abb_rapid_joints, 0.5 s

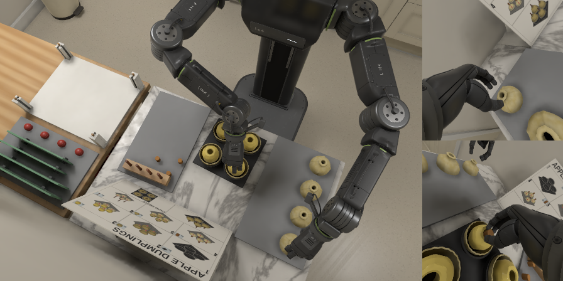R joints 94 15 -105 93 57 -59 70, 557 51 77, 0 0 -100, 94 35 0, 10, tips 13 28 104, 20 50 105, 5 51 105, -8 36 47, -18 35 43. L joints 81 37 -80 48 89 -52 -12, 711 307 84, 0 0 -100, -94 34 0, 33, tips 12 -16 105, 20 -62 105, 5 -62 105, -8 -34 56, -18 -33 51. Torso joints 652. Base. Camera 839 145 1017, -31 -20 -93, -44 90 -5
T_ROB_R: MoveAbsJ [93.7,15.3,-104.9,92.6,57.2,-58.8,70.4], vmax, fine, tool0;
T_ROB_R: g_MoveTo 10.0;
T_ROB_R: Set_thumb [12.6,27.9,104.2];
T_ROB_R: Set_index [20.2,49.9,104.9];
T_ROB_R: Set_middle [5.4,51.0,104.8];
T_ROB_R: Set_ring [-8.3,36.2,47.2];
T_ROB_R: Set_little [-18.3,34.7,42.9];
T_ROB_L: MoveAbsJ [80.7,37.1,-79.5,47.8,88.5,-52.2,-12.2], vmax, fine, tool0;
T_ROB_L: g_MoveTo 33.3;
T_ROB_L: Set_thumb [12.5,-16.2,104.7];
T_ROB_L: Set_index [19.8,-62.2,105.0];
T_ROB_L: Set_middle [5.1,-62.0,105.1];
T_ROB_L: Set_ring [-8.2,-34.3,55.6];
T_ROB_L: Set_little [-18.0,-32.7,50.6];
Set_torso [652.4];
Set_base [0.0,0.0,0.0];

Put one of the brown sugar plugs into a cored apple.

T_ROB_R: MoveAbsJ [93.5,15.2,-104.9,92.5,57.1,-58.7,70.4], vmax, fine, tool0;
T_ROB_R: g_MoveTo 17.2;
T_ROB_R: Set_thumb [12.5,24.8,104.6];
T_ROB_R: Set_index [20.3,53.2,105.2];
T_ROB_R: Set_middle [5.4,54.5,105.2];
T_ROB_R: Set_ring [-9.2,36.2,47.1];
T_ROB_R: Set_little [-17.7,34.0,43.5];
T_ROB_L: g_MoveTo 33.1;
T_ROB_L: Set_thumb [12.4,-16.5,104.2];
T_ROB_L: Set_index [20.1,-62.0,104.9];
T_ROB_L: Set_middle [5.5,-62.0,105.3];
T_ROB_L: Set_ring [-8.2,-34.1,55.1];
T_ROB_L: Set_little [-18.1,-32.7,50.6];
Set_base [0.0,-0.1,0.0];
